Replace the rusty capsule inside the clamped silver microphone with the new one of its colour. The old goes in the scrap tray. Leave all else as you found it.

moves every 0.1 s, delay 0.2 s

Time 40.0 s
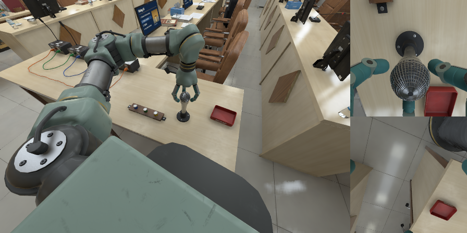C554 R618554262500600500414500552142t500418647i571541647m429541647e615492191 L510601351500600500527500596058t500537647i532481647m468482647e440548352 E531554

L499498499500567499500
L499499499500567499500
L499499500500567500500
L500499500500567500500
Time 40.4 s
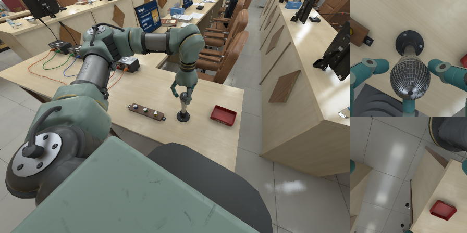C554 R618554262500600500414500552142t500418647i571541647m429541647e615492191 L510601351500600500591500542058t500537647i532481647m468482647e439543351 E531554

L500498499500567500500
L499499499500567500500
L499498499500567500500
L499499499500567500500
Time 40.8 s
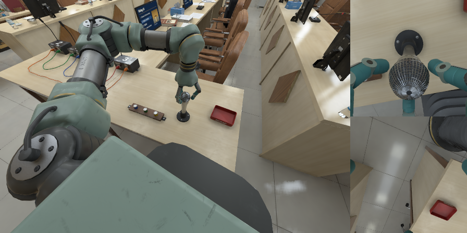C554 R618554262500600500414500552142t500418647i571541647m429541647e615492191 L510601351500600500595500468058t500537647i532481647m468482647e439538351 E531554

L499498499500567500500
L499499499500567500500
L499499500500567500500
L499499500500563500500
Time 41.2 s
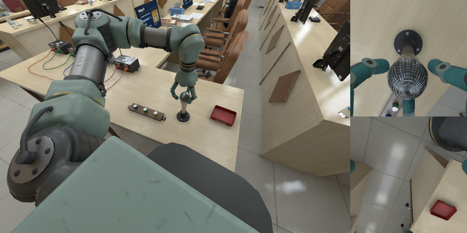C554 R618554262500600500414500552142t500418647i571541647m429541647e615492191 L510601351500600500537500407058t500537647i532481647m468482647e440534350 E531554

L499499499500543500500
hold
L499498499500505500500
hold
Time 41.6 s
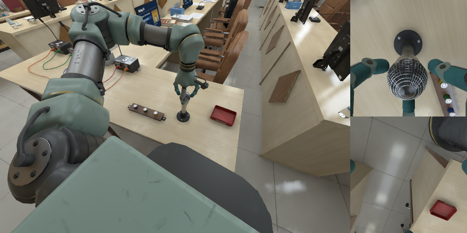C554 R618554262500600500414500552142t500418647i571541647m429541647e615492191 L510601351500600500468500405058t500537647i532481647m468482647e440532350 E531554

hold
Lt500496500i496502500m504502500
Lt500495500i496503500m505503500
Lt500495500i496503500
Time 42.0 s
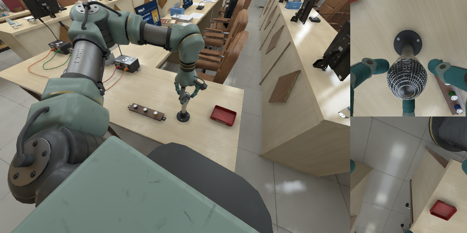C554 R618554262500600500414500552142t500418647i571541647m429541647e615492191 L510601351500600500468500405056t500536647i531482647m469482647e440532350 E531554

Lt500495500i499500500m505503500
L499499499500499500500t500495500m505503500
L499499499500497500500t500499500i498501500m502501500
L499499499500487499500t500491497i486508495m512507495
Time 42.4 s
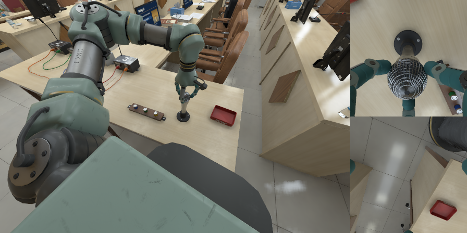C554 R618554262500600500414500552142t500418647i571541647m429541647e615492191 L510601351500600500468500405048t500530647i530483647m473484647e440532350 E531554

L500499499500475499500t500482493i475514489m523514489
L499499499500460500500t500476489i469518483m530518482
L499498499500448500500m529517483
L499498499500441500500i470517484m529517484
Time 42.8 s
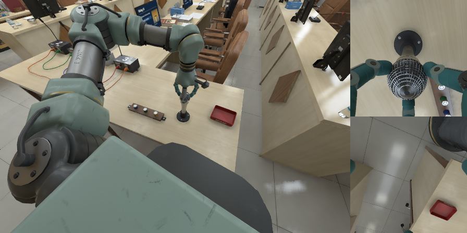C554 R618554262500600500414500552142t500418647i571541647m429541647e615492191 L510601351500600500496500400044t500529646i528484646m474485646e440533350 E531554

L499498499500439500500
L499498500500439500500
L499498500500439500500
L498498500500439500500
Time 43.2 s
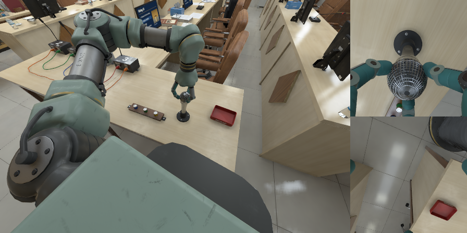C554 R618554262500600500414500552142t500418647i571541647m429541647e615492191 L510601351500600500566500425044t500529646i528485646m475485646e440536350 E531554

L498498500501439500500
L498498500501439500500
L498498500500439500500
L497498499500439500500
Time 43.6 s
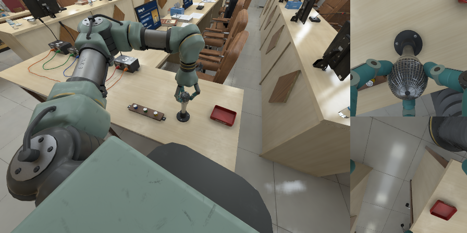C554 R618554262500600500414500552142t500418647i571541647m429541647e615492191 L510601351500600500600500494044t500529646i527485646m474486646e439540351 E531554

L497498499500439500500
L497498499500439500500e501514501
L497498499500439500500i471515485m529515484
L497498499500439500500
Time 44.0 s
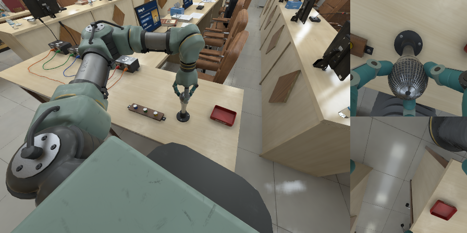C554 R618553261500600500414500552142t500418647i571541647m429541647e615492190 L510601351500600500568500573044t500530646i527485646m474486646e439543351 E531554

L497498498500439500500
L497498498500439500500
L497498498500439500500
L497498498499439500500
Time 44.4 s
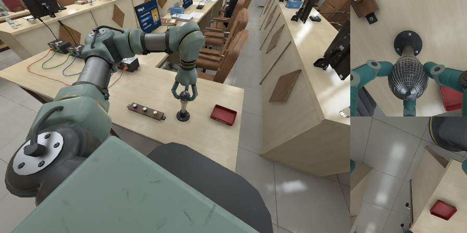C554 R618553261500600500414500552142t500418647i571541647m429541647e614492190 L510600351500600501497499600044t500529646i526484646m473487646e439548351 E531554

L497498498499439500500i473517485m530514484
L498498498499439500500
L498498497500439500500e505518500
L498498497500439500500
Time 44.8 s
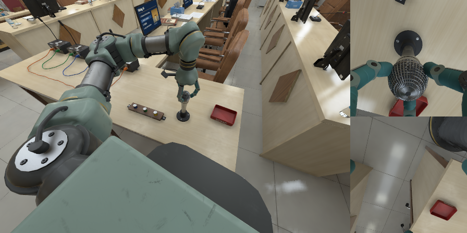C554 R618553261500600500414500552142t500418647i571541647m429541647e614492190 L510600351500600500427500568044t500529646i526484646m473486646e440553352 E531554

L498498497500442500500
L498498497500461500500
L498498497500481500500
hold
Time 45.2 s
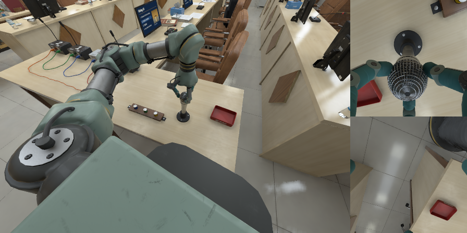C554 R618554261500600500414500552142t500418647i571541647m429541647e615493190 L510601351500600501401500512044t500529646i526484646m473486646e441560351 E531554

L499498498
hold
L499499499500500500500
hold
hold
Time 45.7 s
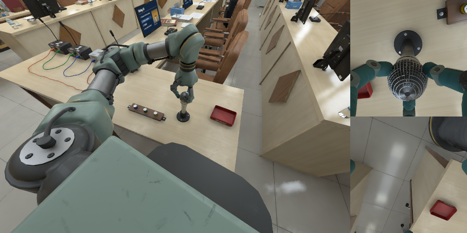C554 R618554261500600500414500552142t500418647i571541647m429541647e615492190 L510601351500600500400500509044t500529646i527484646m474485646e442560351 E531554

hold
L499499499500500500500
Li473518485m531514484
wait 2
Lt500479491i474518486m529514485
L499498498500501500500t500489496i487509495m515507494
L499498497500502500500t500501500i500500501m500500501
Lt500502500i501499500m499499500
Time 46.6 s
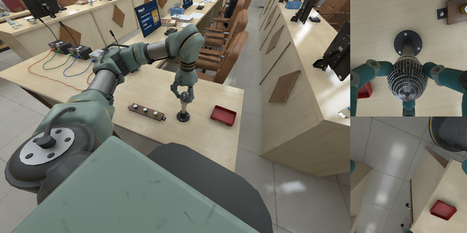C554 R618554261500600500414500552142t500418647i571541647m429541647e615492191 L510601351500600500400500509044t500529646i527484646m474485646e442560352 E531554

L499498498500503500500t500502500i502499500m499499500
L499498498500511500500t500503500i503499500m498498500
L499498499500522500500t500504500i504498500m497497499
L499499499500539500500t500504500i503499500
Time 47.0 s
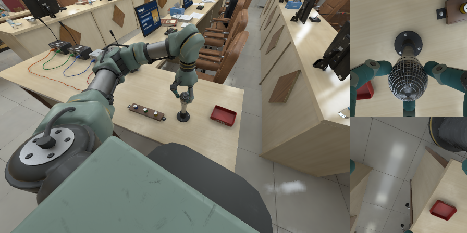C554 R618554261500600500414500552142t500418647i571541647m429541647e615492191 L510601351500600500401500515051t500532646i529483646m470484647e442560352 E531554

L499499500500554500500
L499499500500564500500
L499499500500566500500t500501500
L499499499500567500500
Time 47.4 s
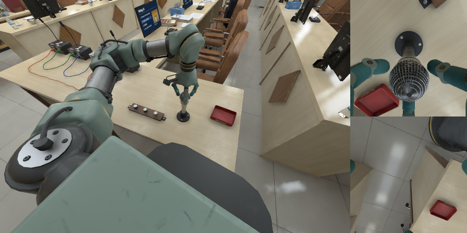C554 R618554262500600500414500552142t500418647i571541647m429541647e615492191 L510601351500600500436500577057t500536646i532482647m468481646e441555352 E531554

L499498499500567500500
L499498499500567500500
L499498499500567500500
L499499499500567500500
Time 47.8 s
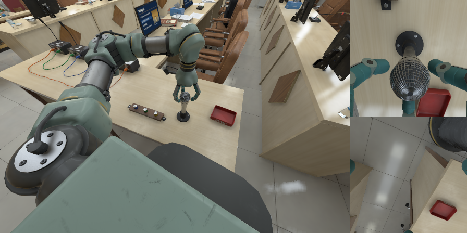C554 R618554262500600500414500552142t500418647i571541647m429541647e615492191 L510601351500600500506500600058t500537646i532482647m468481646e440549352 E531554

L499499500500567499500
L499499499500567499500
L499498499500567500500
L499498499501567500500
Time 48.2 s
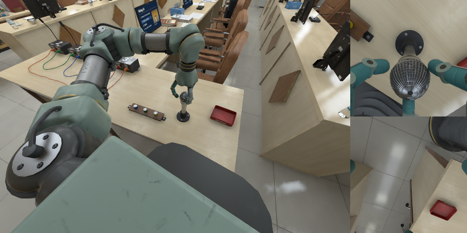C554 R618554262500600500414500552142t500418647i571541647m429541647e615492191 L510601351500600500580500560058t500537646i532482647m468481646e439544351 E531554

L500499500500567500500
L500499499500567500500
L500499499500567500500
L499499499500567500500
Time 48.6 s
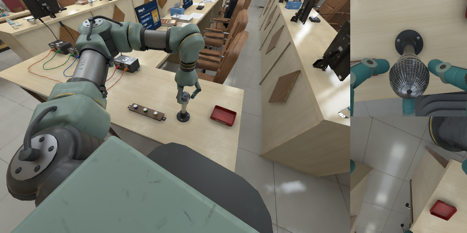C554 R618554262500600500414500552142t500418647i571541647m429541647e615492191 L510601351500600500595500468058t500537646i532482647m468481646e440539351 E531554

L498499499500567500500
L499499500500567500500
L499498499500567500500
L499498499500567500500
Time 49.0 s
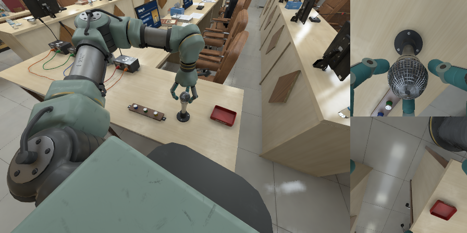C554 R618554262500600500414500552142t500418647i571541647m429541647e615492191 L510601351500600500546500411058t500537646i532482647m468481646e440535350 E531554

L499498499500563500500
L499499500500543500500
L499499500500520500500
hold
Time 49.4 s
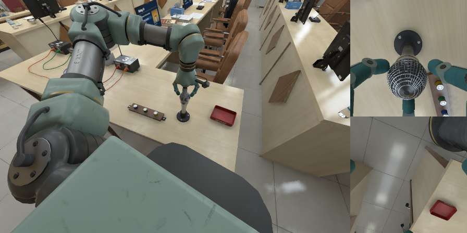C554 R618554262500600500414500552142t500418647i571541647m429541647e615492191 L510601351500600500469500405058t500537646i532482647m468481646e440532350 E531554

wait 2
Lt500496500i496502500m503502500
hold
Lt500496500i496502500m503502500
Lt500496501i500501500m503502501
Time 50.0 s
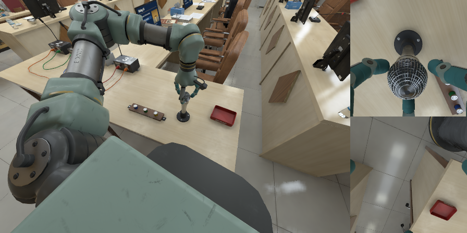C554 R618554262500600500414500552142t500418647i571541647m429541647e615492191 L510601351500600500468500405053t500534646i530483647m469482646e440531349 E531554

Lt500496501i501500500m503502501
L499499499500497500500t500495500m504502500
L499499499500487500500t500501500m505502500
L499499499500475500500t500495498i495503498m505503498
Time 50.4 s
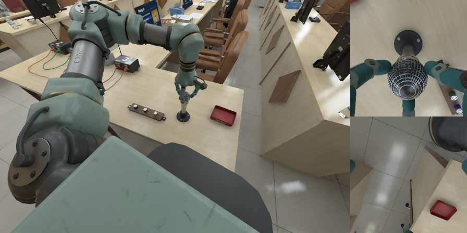C554 R618554262500600500414500552142t500418647i571541647m429541647e615492191 L510601351500600500468500405049t500531647i530483647m472484647e440531350 E531554

L500498499500460500500t500485495i483510494m516510494
L500498499500448499500t500476490i473515487m525516486
L500498499500441499500t500475489i470517485m528518484
L499498500500439500500
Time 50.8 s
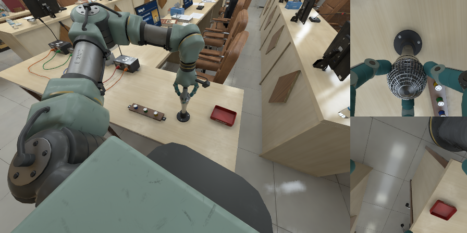C554 R618554262500600500414500552142t500418647i571541647m429541647e615492191 L510601351499600500504500400045t500529647i528484646m475484646e440533350 E531554

L499497500500439500500
L499497500501439500500
L499497500501439500500i472516486
L498497500500439500500
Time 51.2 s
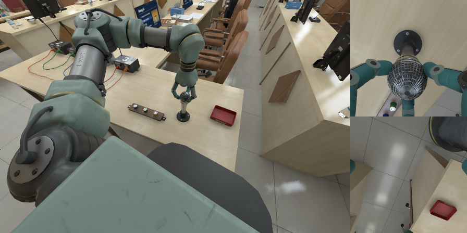C554 R618554262500600500414500552142t500418647i571541647m429541647e615492191 L510601351500600500573500432043t500529646i528485646m475485646e440537351 E531554

L498497500500439500500
L498497500500439500500m527518485
L497497500500439500500
L497497499500439500500
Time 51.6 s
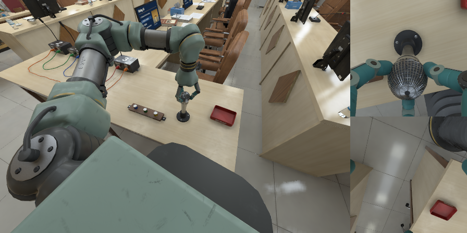C554 R618554261500600500414500552142t500418647i571541647m429541647e615492191 L510601351500600500599500513043t500529646i528485646m475485646e439541351 E531554

L497497499500439500500
L497497499500439500500
L497497499500438500500e501514501
L497498498500438500500
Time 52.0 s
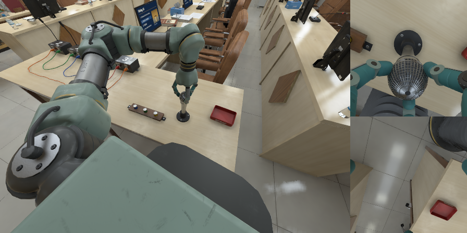C554 R618554261500600500414500552142t500418647i571541647m429541647e615492190 L510601351500600500561500579043t500529646i527485646m474486646e439545351 E531554

L497498498500439500500
L497497498499439501500
L497497498499439501500
L498497498500439500500
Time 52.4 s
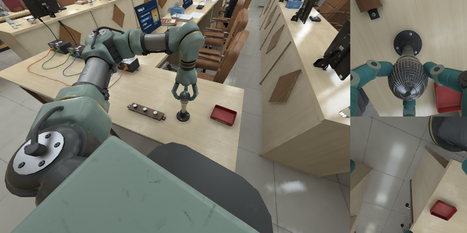C554 R618553261500600500414500552142t500418647i571541647m429541647e615492190 L510600351501600500487500599043t500529646i526484646m474486646e439549351 E531554

L498498497500439500500i475517486m528518483
L498497497500439500500
L498497497499439500500
L498497497499443500500e506516500
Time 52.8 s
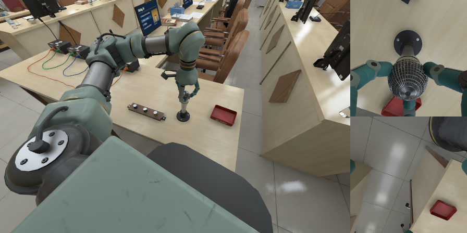C554 R618553261500600500414500552142t500418647i571541647m429541647e615492190 L510600351500600501427500568043t500529646i526484646m474486646e440554352 E531554

L498497497499461500500
hold
L499498497500495500500
Li475518486
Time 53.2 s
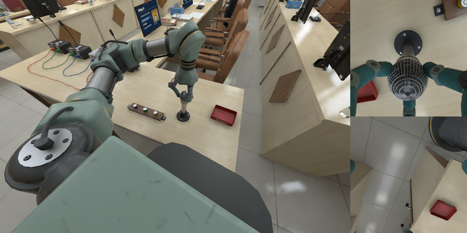C554 R618553261500600500414500552142t500418647i571541647m429541647e615492190 L510600351500600500401500512043t500529646i526484646m474486646e441558351 E531554

hold
L499499499500500500500
hold
hold
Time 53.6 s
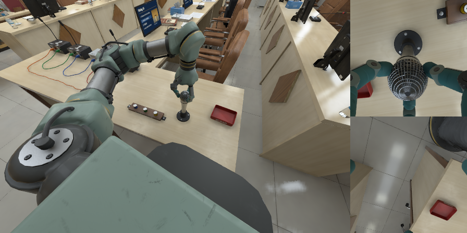C554 R618553261500600500414500552142t500418647i571541647m429541647e615492190 L510600351500600500400500509043t500529646i527484646m474486646e441558352 E531554

hold
L499499499500500500500
hold
Li475519486m528517484
hold
Lt500477490i476517487m527517485
L499498499500501500500t500488496i488509495m514509494
L498498498500502500500t500501500i500500501m500500501
L498497497t500502500i501499500m499499500
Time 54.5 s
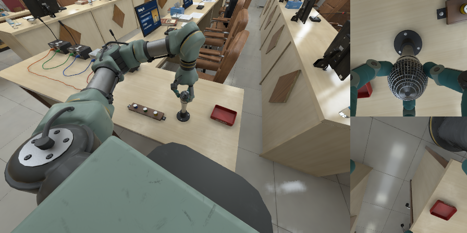C554 R618553261500600500414500552142t500418647i571541647m429541647e615492191 L510600351500600500400500509044t500529646i527484646m474486646e442558352 E531554

L498498497500502500500t500503500i502499500m498499500
L499498498499507500500t500503499i503499499m498499499
L499499499500516500500t500505500i505498500m497498499
L499499499500532500500i503499500m498497499
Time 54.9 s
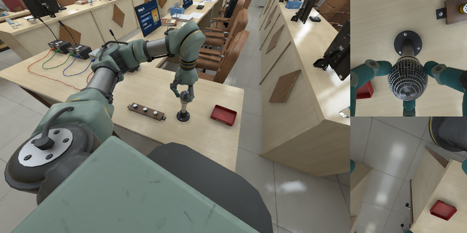C554 R618553261500600500414500552142t500418647i571541647m429541647e615492191 L510600351500600500401500513051t500533646i529483646m470484647e442558352 E531554

L499499499500549500500
L500498500500561500500m499499500
L500499500500566500500t500501500
L499499500500567500500
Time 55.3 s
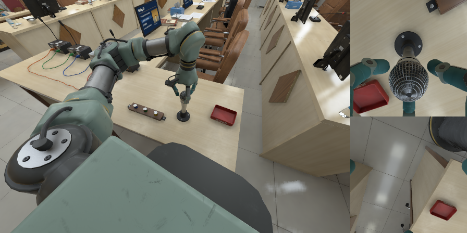C554 R618553262500600500414500552142t500418647i571541647m429541647e615492191 L510600351500600500422500563057t500536647i532482646m468482646e441554352 E531554

L499499499500567500500
L499498499500567500500
L499498499500567500500
L499498499500567500500
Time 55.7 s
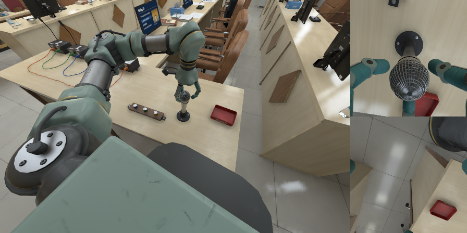C554 R618553262500600500414500552142t500418647i571541647m429541647e615492191 L510600351500600500487500599058t500537647i532482646m468482646e440548352 E531554

L499499499500567500500
L499499499500567500500
L499499499500567500500
L499499499500567500500
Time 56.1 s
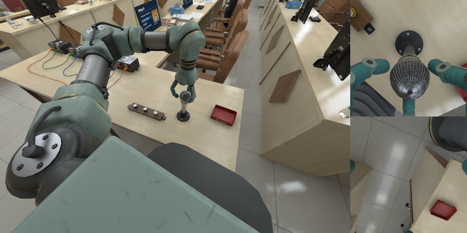C554 R618553262500600500414500552142t500418647i571541647m429541647e615492191 L510600351500600500575500566058t500537647i532482646m468482646e440542351 E531554

L499498500500567500500
L499499500500567500500
L499498499500567500500
L499499499500567500500
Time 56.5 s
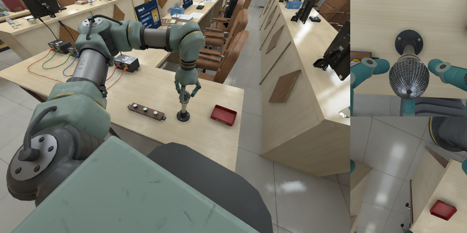C554 R618553262500600500414500552142t500418647i571541647m429541647e615492191 L510600351500600500599500486058t500537647i532482646m468482646e439538351 E531554

L499499499500567500500
L499499500500567500500
L499499499500567500500
L499498499500567500500
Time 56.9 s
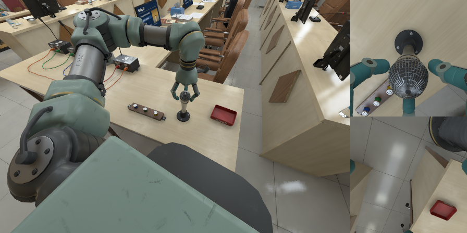C554 R618553262500600500414500552142t500418647i571541647m429541647e615492191 L510600351500600500554500416058t500537647i532482646m468482646e440534350 E531554

L499499499500567500500
L499498499500552500500
L500499499500528500500
L500499499500509500500
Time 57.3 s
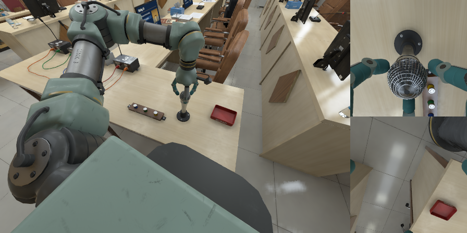C554 R618553262500600500414500552142t500418647i571541647m429541647e615492191 L510600351500600500482500402058t500537647i532482646m468482646e440531349 E531554

L499499500
hold
L499499499500500500500t500499500
Lt500495500i496502501m504502501
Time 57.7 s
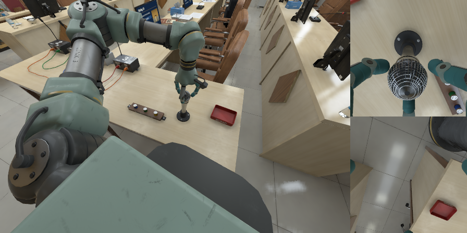C554 R618553262500600500414500552142t500418647i571541647m429541647e615492191 L510600351500600500468500405058t500537647i532482646m468482646e440530349 E531554

hold
L499498499t500495500m504502500
Lt500495500i499500500m505503500
L499498500500499500500t500495500m505503500
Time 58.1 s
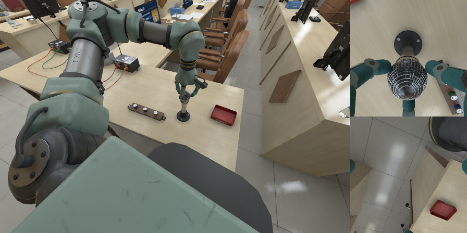C554 R618553262500600500414500552142t500418647i571541647m429541647e615492191 L510600351500600500467500405050t500532647i529483647m471483647e440530349 E531554

Lt500495499i492505498m507504498
L499498500500492500500t500487495i480512492m518510492
L499499499500481500500t500478490i470517485m528516485
L499498499500465500500t500476489i468517483m529517484
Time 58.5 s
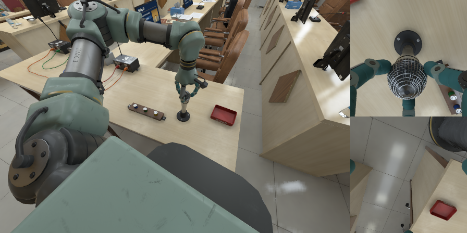C554 R618553262500600500414500552142t500418647i571541647m429541647e615492191 L510600351500600500470500404047t500530647i529484647m473485647e440530349 E531554

L499498499500452500500
L499497500500443500500
L499497500500440500500
L498497500501439500500
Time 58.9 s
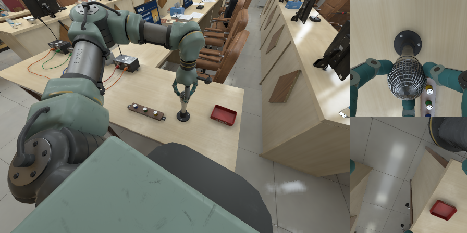C554 R618553262500600500414500552142t500418647i571541647m429541647e615492191 L510600351500600500534500406045t500529646i528485647m474485646e440533350 E531554

L498497500501439500500
L498497500500439500500
L498497500500438499500
L497497499500438500500
